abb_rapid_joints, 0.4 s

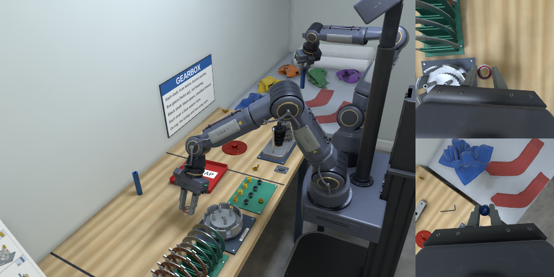R joints 6 -16 1 104 -37 73 -134, 339 -402 260, 27 -31 -91, -76 -65 0, 21. L joints 10 21 -18 92 -41 51 -103, 448 512 84, 6 40 -91, 99 -15 0, 35. Torso joints 456. Base. Camera -96 1165 860, 47 -71 -52, -86 -51 -9
T_ROB_R: MoveAbsJ [5.7,-15.9,0.6,104.2,-36.9,72.7,-133.5], vmax, fine, tool0;
T_ROB_R: g_MoveTo 21.0;
T_ROB_L: MoveAbsJ [9.9,21.0,-17.8,92.0,-41.0,50.6,-102.9], vmax, fine, tool0;
T_ROB_L: g_MoveTo 34.8;
Set_torso [455.5];
Set_base [0.0,0.0,0.0];

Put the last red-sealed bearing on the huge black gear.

T_ROB_R: g_MoveTo 0.0;
T_ROB_L: MoveAbsJ [-2.5,12.6,-14.2,105.0,-46.8,56.1,-92.0], vmax, fine, tool0;
T_ROB_L: g_MoveTo 25.3;
